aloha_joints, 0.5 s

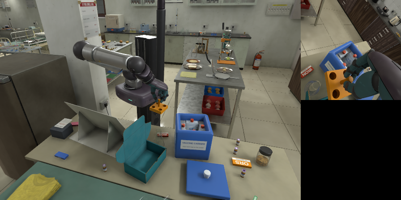R joints 7 57 97 107 -26 64 -56, 183 350 341, -2 -1 -100, -86 52 1, 5, tips 16 35 124, 24 55 125, 6 56 125, -10 42 56, -22 42 51. Torso joints 649. Base. Camera 828 894 793, -64 -60 -47, -68 73 -1
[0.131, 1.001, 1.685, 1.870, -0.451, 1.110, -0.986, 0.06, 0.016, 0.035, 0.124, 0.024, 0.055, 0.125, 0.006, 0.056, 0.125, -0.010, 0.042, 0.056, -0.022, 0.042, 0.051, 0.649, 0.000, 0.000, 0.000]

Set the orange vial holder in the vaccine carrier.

[-0.423, 1.096, 1.485, 1.640, -0.532, 1.086, -1.053, 0.00, 0.015, 0.048, 0.120, 0.022, 0.049, 0.123, 0.005, 0.049, 0.122, -0.011, 0.043, 0.056, -0.022, 0.042, 0.051, 0.648, 0.000, 0.000, 0.000]
